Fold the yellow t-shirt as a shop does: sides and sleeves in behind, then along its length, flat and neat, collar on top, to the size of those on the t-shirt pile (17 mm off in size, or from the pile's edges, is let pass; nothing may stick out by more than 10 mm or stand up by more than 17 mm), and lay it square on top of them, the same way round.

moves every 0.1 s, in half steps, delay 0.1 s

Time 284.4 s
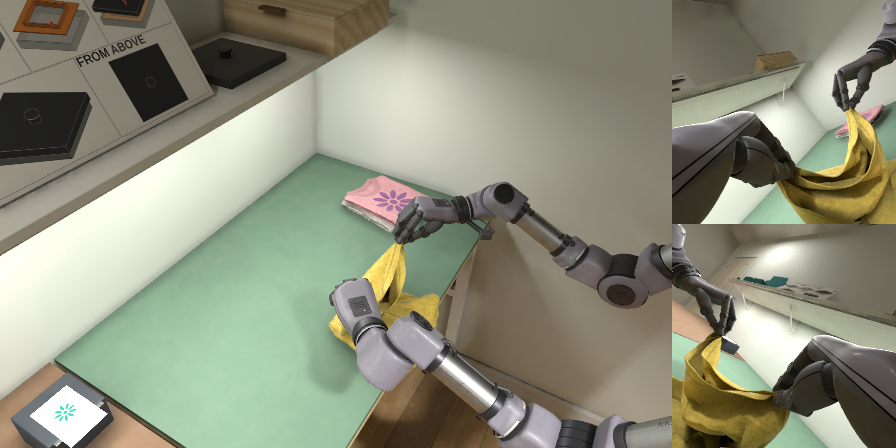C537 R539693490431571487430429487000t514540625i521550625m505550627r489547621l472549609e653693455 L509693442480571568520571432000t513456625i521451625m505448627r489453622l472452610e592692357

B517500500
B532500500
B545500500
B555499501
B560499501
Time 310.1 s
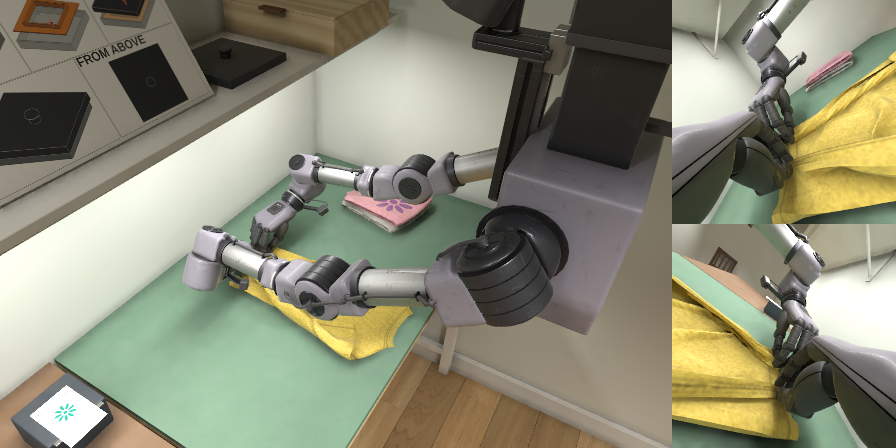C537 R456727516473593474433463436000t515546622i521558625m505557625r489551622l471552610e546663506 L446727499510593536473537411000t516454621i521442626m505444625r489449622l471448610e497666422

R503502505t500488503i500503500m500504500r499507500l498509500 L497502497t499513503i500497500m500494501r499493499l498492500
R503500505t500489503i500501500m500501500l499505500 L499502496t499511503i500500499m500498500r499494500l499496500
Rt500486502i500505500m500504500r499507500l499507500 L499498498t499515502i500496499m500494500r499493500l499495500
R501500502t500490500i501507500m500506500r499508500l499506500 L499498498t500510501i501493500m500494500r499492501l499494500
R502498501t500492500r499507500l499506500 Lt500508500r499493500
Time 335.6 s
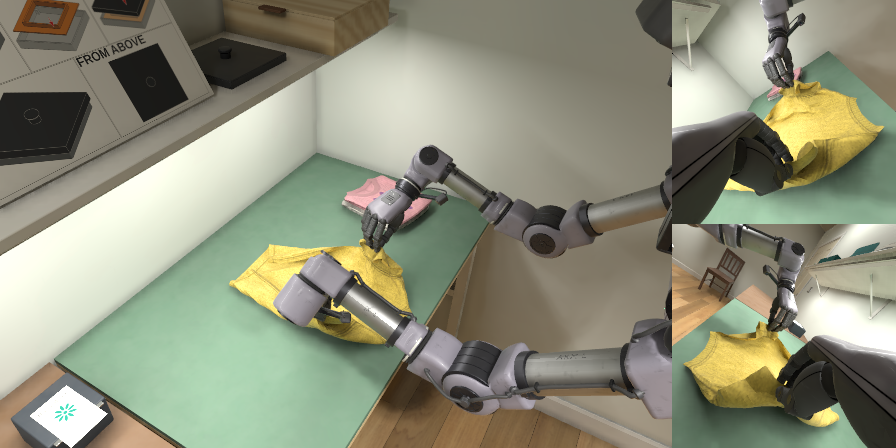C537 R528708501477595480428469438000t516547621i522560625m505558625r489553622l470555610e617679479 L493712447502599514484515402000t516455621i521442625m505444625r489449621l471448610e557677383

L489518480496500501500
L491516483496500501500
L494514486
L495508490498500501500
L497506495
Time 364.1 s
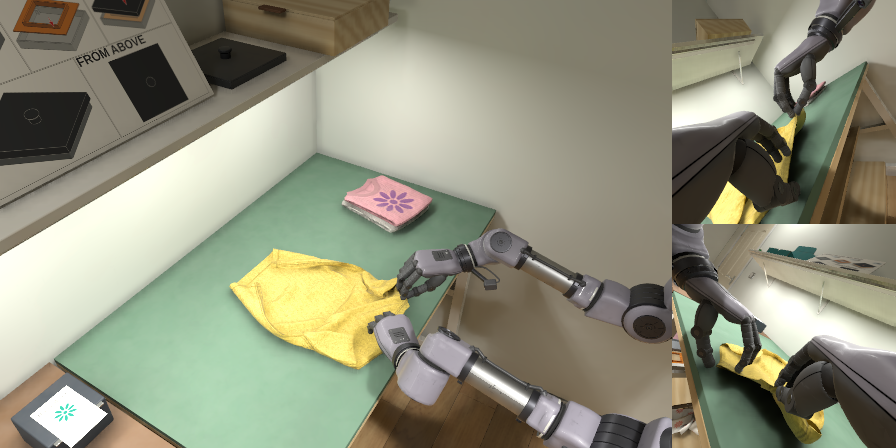C537 R542716468446584492417445488000t516547621i521557625m505556624r489552622l471554610e654691430 L533726443489587549520550416036t514478624i523428625m505428625r487428622l466427609e609690358

R497490497498500506500 L492500512504494501500
R497492497 L493500510504496501500t501501500
R497496497499498502500 L496500505504498501500t501501501
L498500501
Lt500501501
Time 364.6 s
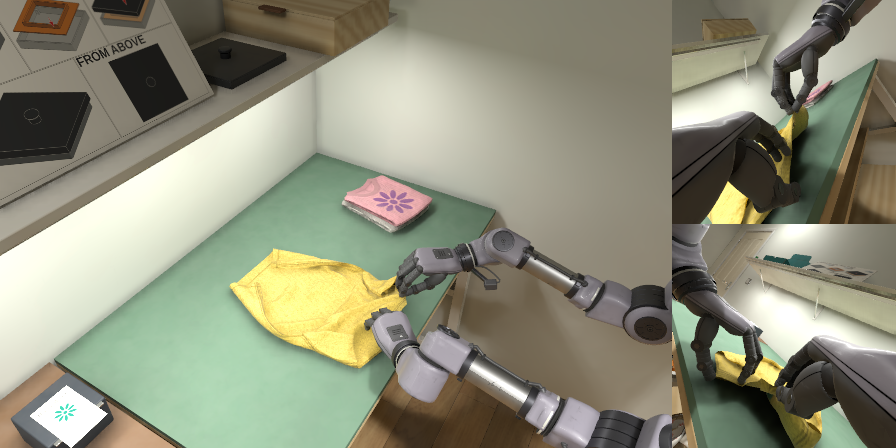C537 R541714467442581491420441488000t516547621i521557625m505556624r489552622l471554610e654691430 L531726446486585551523553418038t515479624i523427625m505427625r487427622l466426609e609690359

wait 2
Lt499501500
L503502505502500501500
L505502510506500502500
L506502514508500502500t500499499m500501500r500501500l500501500
L505502518506500502500
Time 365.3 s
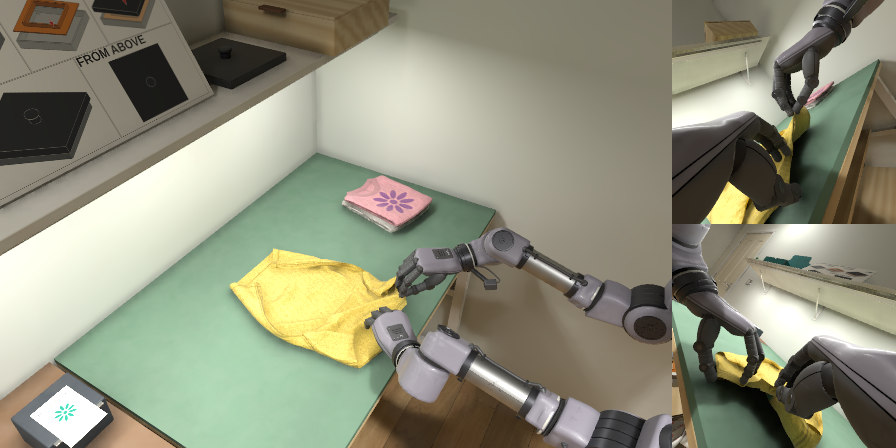C537 R541714467442581491420441488000t516547621i521557625m505556624r489552622l471554610e654691430 L531726447486584552522554419038t515480625i523427625m505427625r487427622l466426609e609690359

L499502518504498501500t500498500i500502500m500502500r500502500l500502500
L489502517t500495500i500501500m500501500r500504500l501504500
L484502512502498501500t501487498i500505499m500503499r500504500l501504500
L481500507t502477494i499510498m500506498r500504500l501504500
L484500504500498500500t503474491i499514497m500508498r500503500l501503500
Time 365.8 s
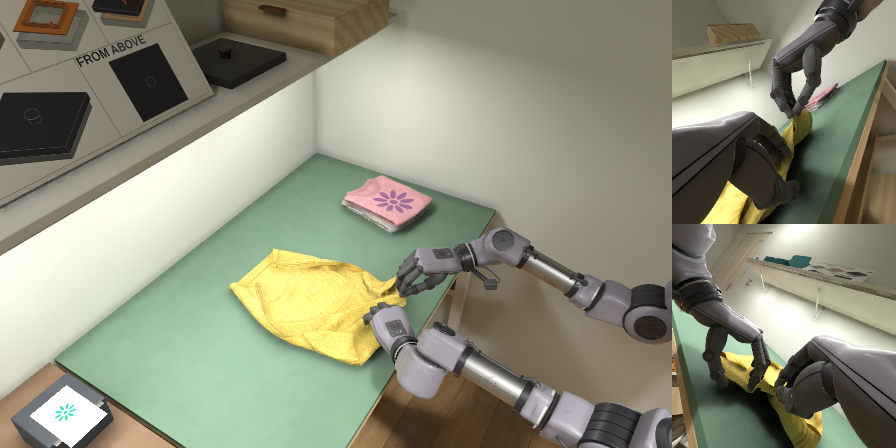C537 R541714467442581491420441488000t516547621i521557625m505556624r489552622l471554610e654691430 L530726451484582555523557421030t515474624i523429625m505429625r487431622l467430609e607687361

L487500500t502481493m500507498r500504500l501504500
R501504502501500498500 L492500498i499508498m500506499r500505500l501504500
R501508502 L499500496t500498500i500505499m500504500r500505500l501504500
R501510502501500496500 L501498496t500498500m500503500r500504500l501504500
R501510502501500496500 L503498497t500498500r500503500
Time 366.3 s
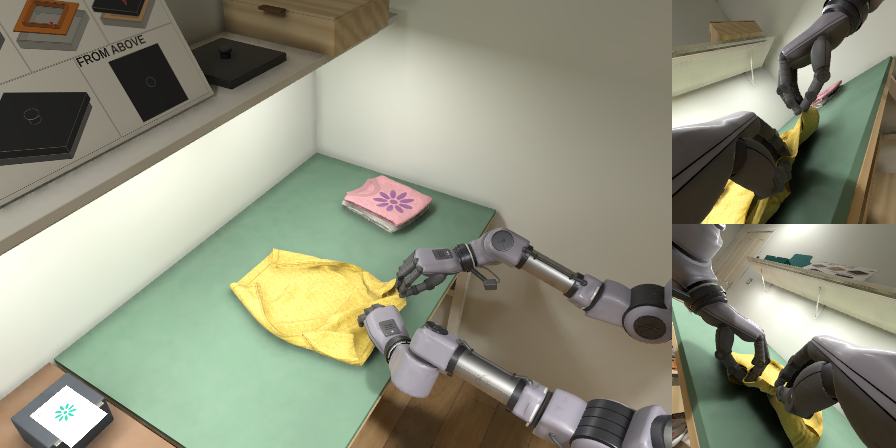C537 R541715467443581491420442488000t516547621i521557625m505556624r489552622l471554610e654691431 L527726451484582555523557421000t517452617i522440623m505439623r488437622l468436609e604686362

R499510502501500496500 L501498496t500495499i499507498m500503500r500503500l501503500
R499510502501502496500 L501500496
R499510502499500496500 L501502496t501491496i499510497m500504499r500502500l500502500
R502510501499500496500 L502504494t501490496i499512497m500505499r500502500l501502500
R501508502501500496500 L502502494t501489495r500502500
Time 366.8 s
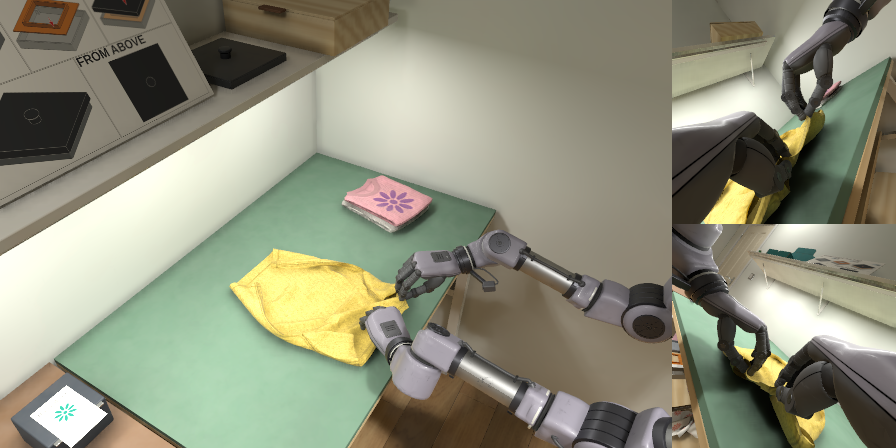C537 R541718467446584492417445488000t516547621i521557625m505556624r489552622l471554610e653691431 L527726450484582555523557421000t517451618i522440624m505441623r488441622l469440609e605687361

Li499512496r500502500l500502500
R500502500 Lt501487494i499513495m500505498r500503500l501503500
hold
Lm500505498
Lt501487494i499514495m500505498
hold
Lr500501500
Lt501486493m500506498l500501500
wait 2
Li499515495m500506498r500501500l500501500
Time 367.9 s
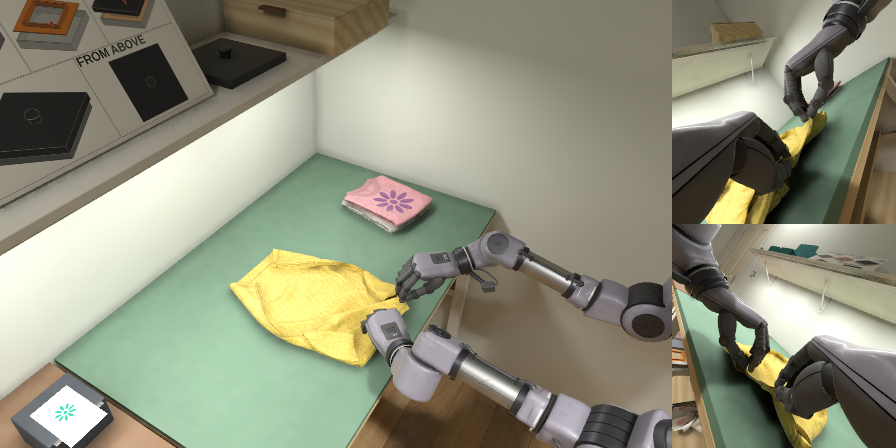C537 R542719468447585492416447487000t516547621i521557625m505556624r489552622l471554610e653691431 L528726449484582555523557421000t517451620i521441625m505444624r489447622l470445609e606687360

hold
Lt502485493
Li499515494m500506497r500501500l500501500
R500502500 Lt502484492i499516494
L502500499500502500500m500507497r500501500
R502504499 L505500497
R505508497 L506498493502504501500
R507510496499500502500 L509496492502506501500t502484492l500501500
R510510495 L509496490500506500500
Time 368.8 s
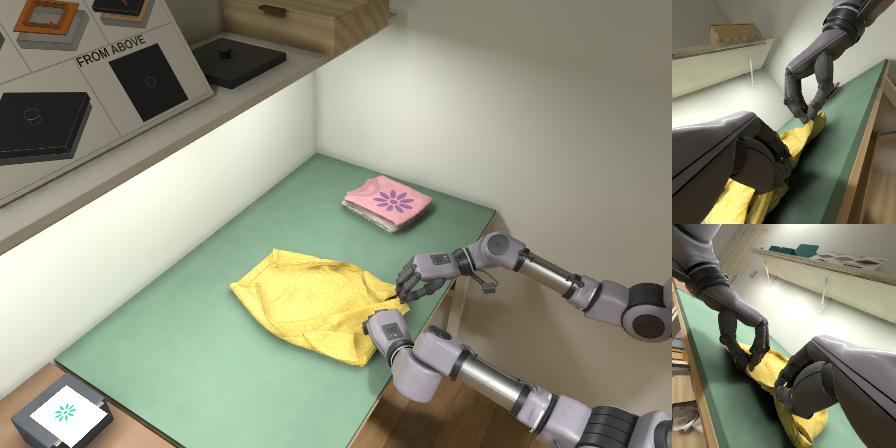C537 R542720468447585492416447487000t516547621i521557625m505556624r489552622l471554610e653691431 L528726449485582556522558421000t517451620i521441625m505445624r489448622l471446609e606688360

R512512493499498502500 L512498489500506500500
R512512493499498504500 L514498488502508501500t502483492
R512510493499498504500 L514498488502508501500
R513510491499498504500 L514498488502506501500r500501500
R513510491499498502500 L514500488502506499500i499517493m500507497
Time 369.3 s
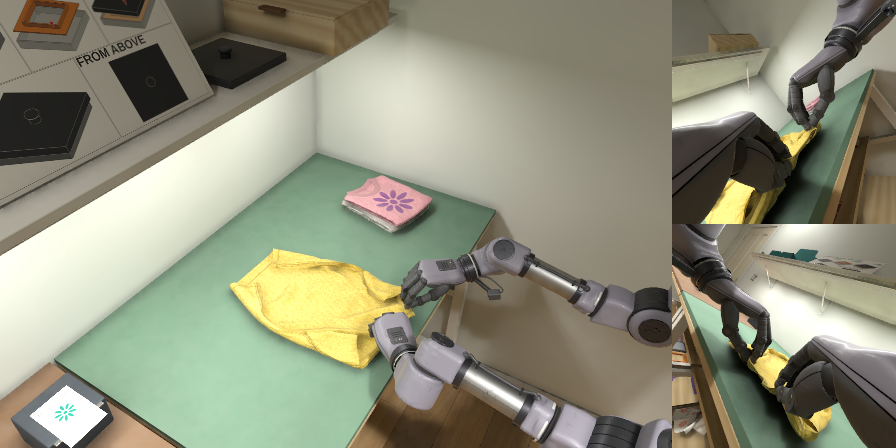C537 R545722466445583491418444487000t516547621i521557625m505556624r489552622l471554610e657693430 L532725446488581557517558421000t517451620i521441626m505445625r489448622l471447609e607690357

R515508492499498502500 L516500488504506499500t502483491l500501500
R515508492499496504500 L514502488504506501500
R517508491501496504500 L517502486504506501500i499518493
R517506491499498504500 L517502486504504499500
R516506488499498504500 L517502486504504499500
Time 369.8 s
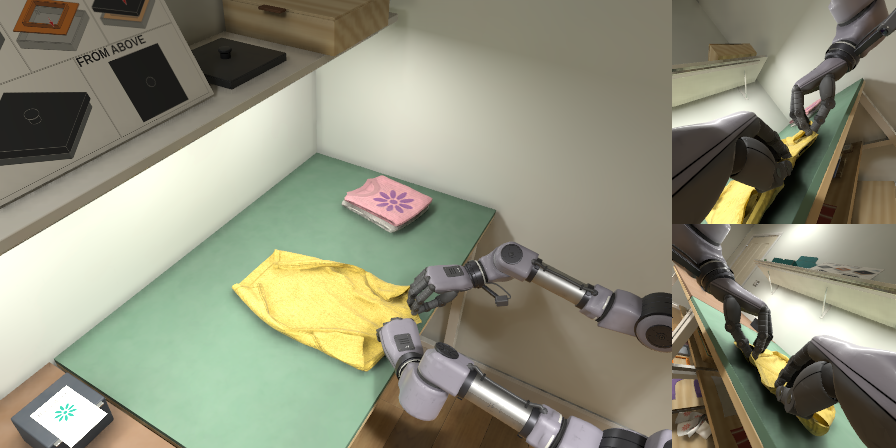C537 R549725463443581489420442485000t516547621i521557625m505556624r489552622l471554610e661696429 L536725443490579560512561422000t517451620i521441626m505445625r489449622l471448609e610693353

R515506490499496504500 L514502488504504501500
R515504492499496504500 L514504489504504501500
R512504493t503518491 L511504491
R511502493499498502500 L509502492502502499500
R508500494l500499500 L506502495502502499500
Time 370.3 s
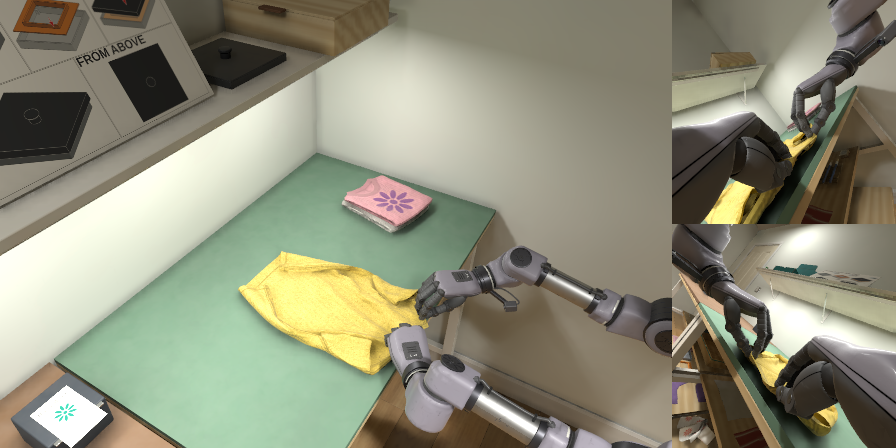C537 R553726461441579487422439483000t516547621i521557625m505556624r489552622l471554610e666698427 L540726440492577563509564423000t517451620i521441626m505445625r489449622l471448609e612695349

Rr500499500 L503502497
Rm500493497
hold
hold
R502502499499500502500 L502502499502502501500
R504504499499498502500 L504502499
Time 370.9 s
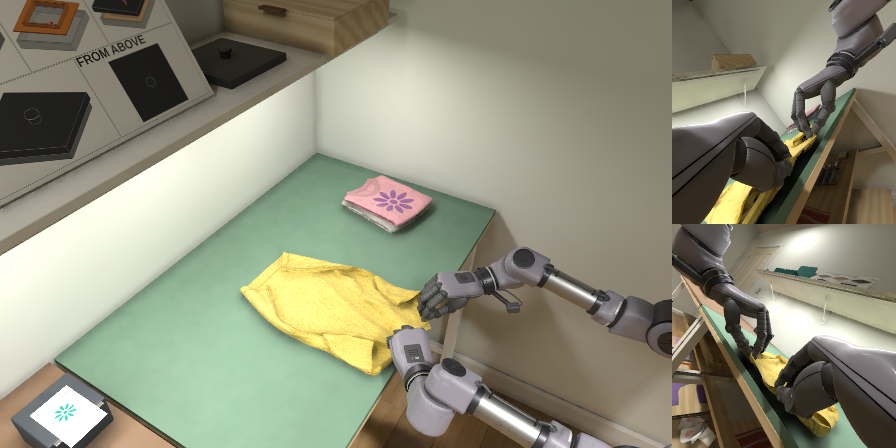C537 R554726460440579487423439483000t516548621i521557625m505556624r489552622l471553610e667698427 L541726439493577564509564424000t517451620i521441626m505445625r489449622l471448609e613696348

R507506498499498502500 L507506496502502501500
R509506498499498504500 L509506497502502501500
R511508497499496504500 L510508495502504501500
R511508497 L509508497504504501500
R507506498499498502500 L505506497
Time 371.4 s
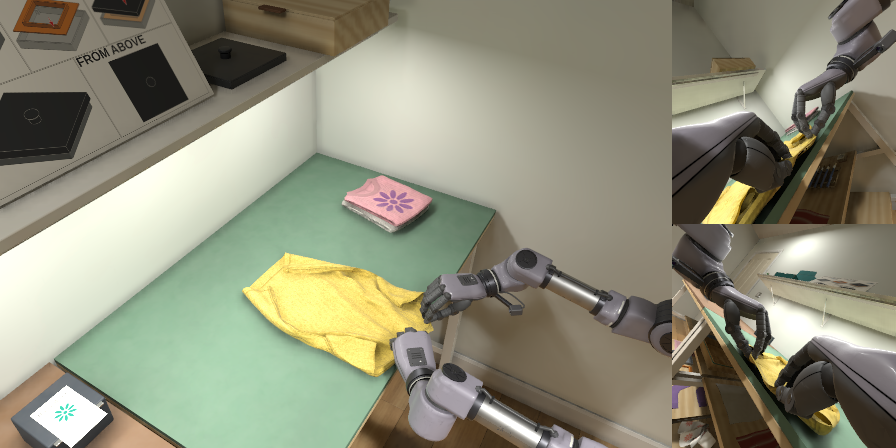C537 R556727459438577485425436482000t516548621i521557625m505556624r489552622l471553610e669699428 L543727438494575565507566425000t517451620i521441626m505445625r489449622l471448609e613696347

R505504497499498502500 L505504497502502499500
hold
hold
hold
hold
hold
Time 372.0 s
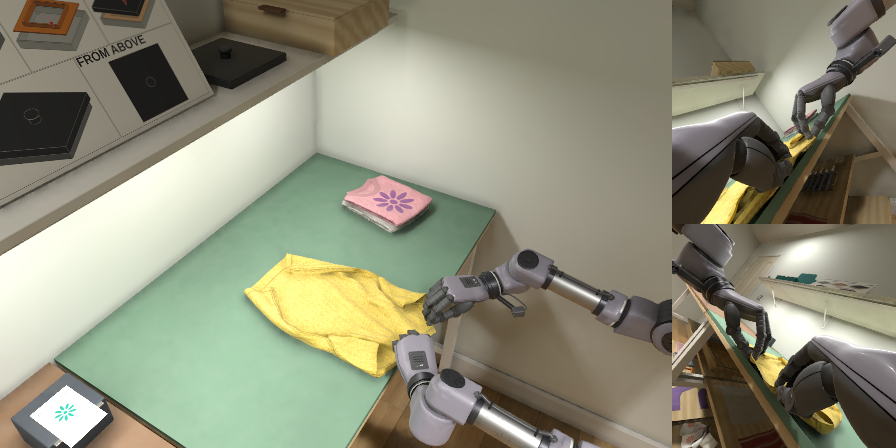C537 R557728459438577484426436481000t516548621i521557625m505556624r489552622l471553610e670699429 L544728438495574567506567426000t517451620i521441626m505445625r489449622l471448609e613697346

R498498499t502515493i499486495m500494498r500501500l500501500 L499498502t501486493i499516494m500506497l500499500
R496496499t501505498i499492497m500497499r500503500l499503500 L498496506t500496498i499510496m500503498r500497500l499497500
R494496498t500490503i500502500m500504501r499507499l499506500 L500496506t499511503i500501499m500496500r499492500l499496500
R494498498t500489503i500501500m500503500r499506500l499504500 L500496506t498513504m500498501r499494500l499495500
Rt500483503i500504500m500506500r499508500l499504499 Lt498518504i500498500m500494501r499493500l499495500
Rt500486501i501508500m500508500r499508500l499505500 Lt499516502i501493500m500492500r499492500l499494500
